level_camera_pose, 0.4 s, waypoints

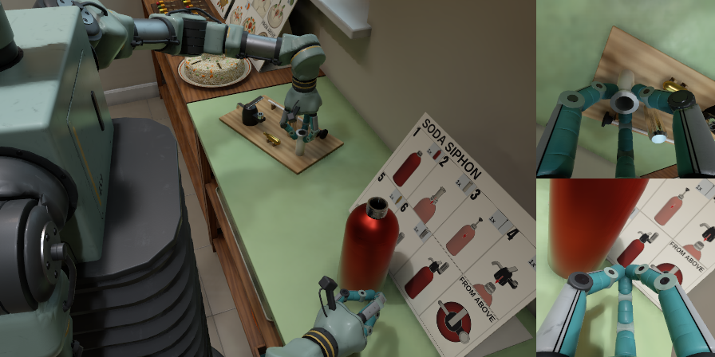R 193 749 464, 69 24 68, 70 0 -71, 1, tips 0 -10 147, 7 4 148, -7 4 147. L 88 771 985, 0 100 0, -99 0 -15, 19, tips 0 17 146, 16 -9 146, -16 -9 146. Base. Camera 850, 0 69 73, 100 0 0
R548687366569524568570500429001t500500500i500500500m500500500 L522693496500600500401500485019t500500500i500500500m500500500 B500500500

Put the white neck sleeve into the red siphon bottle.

R545686368565526571574500433074t500461500i535521499m465521499 L522693496500600500401500485005t500488494i483510490m518508491
